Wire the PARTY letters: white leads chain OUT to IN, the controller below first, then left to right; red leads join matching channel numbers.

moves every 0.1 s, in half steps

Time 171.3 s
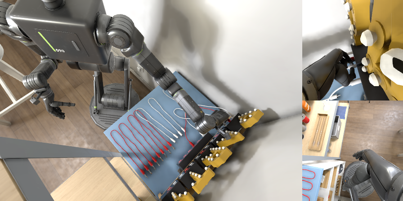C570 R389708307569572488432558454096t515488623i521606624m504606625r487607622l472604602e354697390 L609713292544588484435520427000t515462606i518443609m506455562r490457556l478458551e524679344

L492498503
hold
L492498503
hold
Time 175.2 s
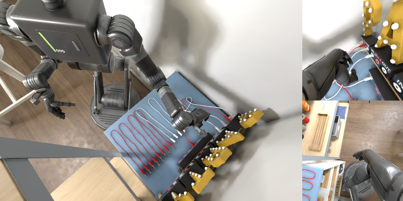C570 R389708307569572488432558454096t515488623i521606624m504606625r487607622l472604602e354697390 L576707290539589479432513428007t517469607i518437608m506457574r490460566l479461560e512689352

L400514459496502505500
L403518459496502505500
L408526456496504505500
L408534453496504505500
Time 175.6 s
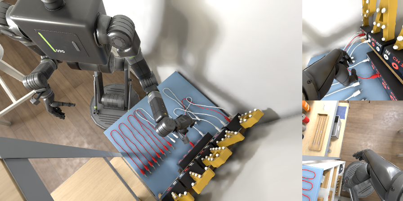C570 R389708306569572489432558454096t515488623i521606624m504606625r487607622l472604602e354697390 L559711283537590476430510429007t517469607i518437608m506457574r490460566l479461560e502693348

L410538452496504505500
L410540452496504505500
L412540451496504505500
L414542451494504506500
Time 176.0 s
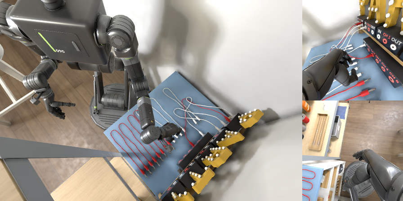C570 R389708306569572489432558454096t515488623i521606624m504606625r487607622l472604602e354697390 L541719273533590473428505431007t517469607i518437608m506457574r490460566l479461560e490696343

L422548451494504506500
L432548456
L451540466498502504500
L468526478
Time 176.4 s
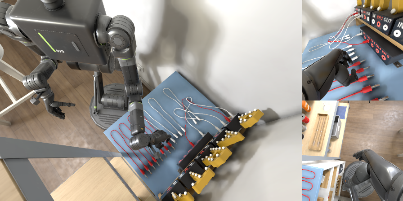C570 R389708306569572489432558454096t515488623i521606624m504606625r487607622l472604602e354697390 L526730264529591470427501432007t517469607i518437608m506457574r490460566l479461560e481696338

L486512490
hold
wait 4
L500500500
hold
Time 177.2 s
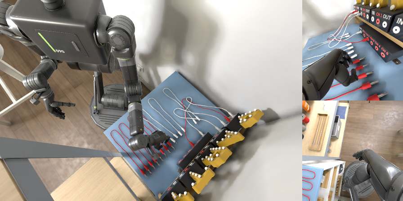C570 R389708306569572489432558454096t515488623i521606624m504606625r487607622l472604602e354697390 L525731263529591469427500432007t517469607i518437608m506457574r490460566l479461560e480696338

L500498500
hold
hold
L497512499t500502500i500498500
L496526501
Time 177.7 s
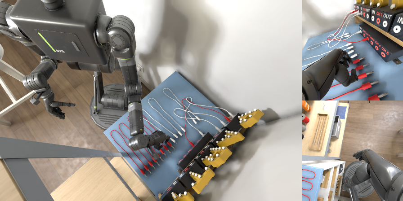C570 R389708306569572489432558454096t515488623i521606624m504606625r487607622l472604602e354697390 L525732263529591469427500432008t517470607i518436608m506457574r490460566l479461560e480696338

L495534503
L498532501
L504526495
L508514487
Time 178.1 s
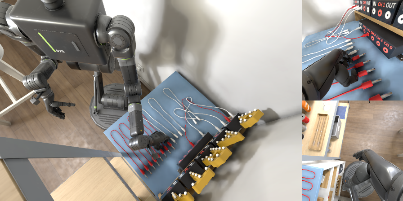C570 R389708306569572489432558454096t515488623i521606624m504606625r487607622l472604602e354697390 L525738263529591469427500432010t517471607i518435608m506457574r490460566l479461560e480696338

L512506482
L515502480
L518502481
L515502483i499500500
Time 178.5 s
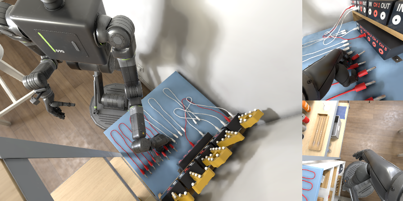C570 R389708306569572488432558454096t515488623i521606624m504606625r487607622l472604602e354697390 L529739260529591469427500432010t517471606i518435608m506457574r490460566l479461560e481695334

L506502491
L497504499
L497504502
hold
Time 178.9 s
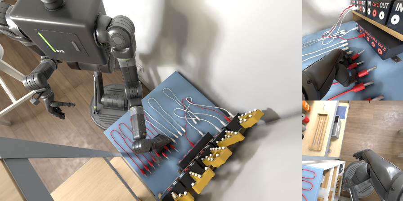C570 R389708306569572489432558454096t515488623i521606624m504606625r487607622l472604602e354697390 L529739259529591469427500432010t518471606i517435608m506457574r490460566l479461560e482695334

hold
Li500501500
hold
hold
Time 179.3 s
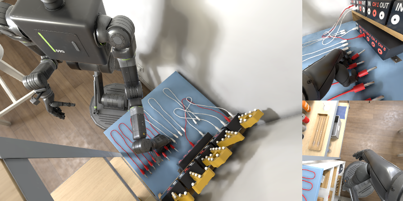C570 R389708306569572489432558454096t515488623i521606624m504606625r487607622l472604602e354697390 L529739259529591469427500432009t518471606i518436608m506457574r490460566l479461560e482695334

Lt499497500i500503500
Lt500495500i501505500
L497502499
Li501505500
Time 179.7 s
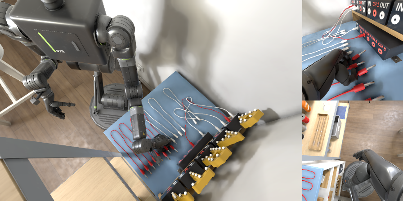C570 R389708306569572489432558454096t515488623i521606624m504606625r487607622l472604602e354697390 L529739259529591469427500432004t518467607i518439608m506457574r490460566l479461560e482695334

Li500505500
Lt500502499i500501499
Lt500496497i501506497m500500498r500500499l500500499
Lt501490495i502510494m500500497r500500497l500500497
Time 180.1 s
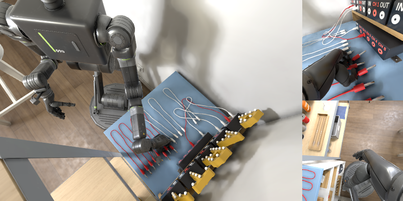C570 R389708306569572489432558454096t515488623i521606624m504606625r487607622l472604602e354697390 L529739259529591469427500432003t518468606i519441607m506457574r490460566l479461559e481695334

Lt501487494i502512493m500500497l501500497
Li502511494m500500497r500500497
Lm500500497r500500497l501499498
Lm500500497l500500498
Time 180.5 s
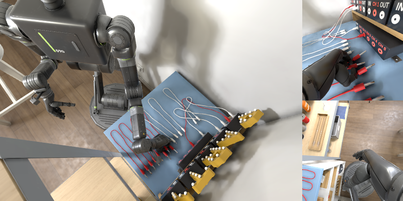C570 R389708306569572489432558454096t515488623i521606624m504606625r487607622l472604602e354697390 L529739259529591469427500432001t518465605i519442607m506457569r490460561l479460556e481695334

Li502512494m500500497r500500497l500500498
Lm500500497r500500497l500500498
hold
Lt501489495i499511495m500500497r500499497l500499498
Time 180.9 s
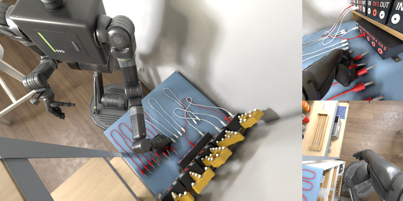C570 R389708306569572489432558454096t515488623i521606624m504606625r487607622l472604602e354697390 L529739259529591469427500432001t518466606i522443607m506457566r490460559l479460553e481695334

Lt501488494i499512494l500499498
Lt501487494m500499498
Li500512493r499499499l500499499
L500494500m500499499
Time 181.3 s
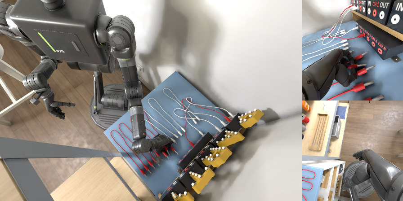C570 R389708306569572489432558454096t515488623i521606624m504606625r487607622l472604602e354697390 L529739259529591469427500432001t517466606i523443608m506456564r490459557l478459551e481695334

L502484499
L511474491497496502500m500499499r500498499e513496491
L524468482493492507500t502491496i501509496
L534474472492490510500t502494497i501506497
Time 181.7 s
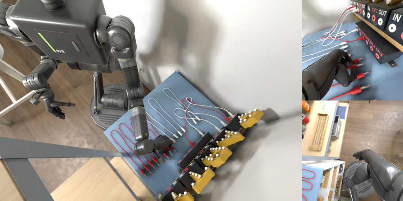C570 R389708306569572489432558454096t515488623i521606624m504606625r487607622l472604602e354697390 L532734257527591467429496430002t517466607i519443608m506455563r490457556l478459551e483694332

L541488468493488512500
L533502471i501506497
L524506479
L511504488
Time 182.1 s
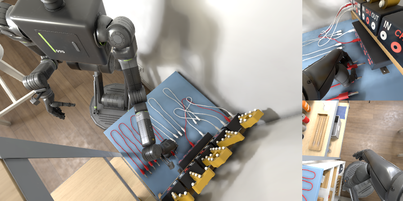C570 R389708306569572489432558454096t515488623i521606624m504606625r487607622l472604602e354697390 L538735252524591467433491427002t517466607i519443608m506455563r490457556l478459551e487690325

L502500496
hold
hold
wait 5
L501498494500498500500
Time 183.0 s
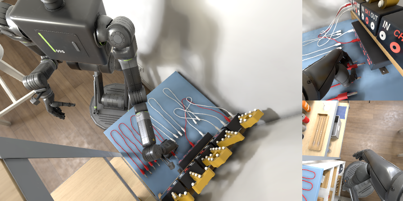C570 R389708306569572489432558454096t515488623i521606624m504606625r487607622l472604602e354697390 L538735252524591467432491427002t517466607i519443608m506455563r490457556l478459551e487690324

L506496491498496501500
L509496489498496501500
L508496490
L508498490500498500500
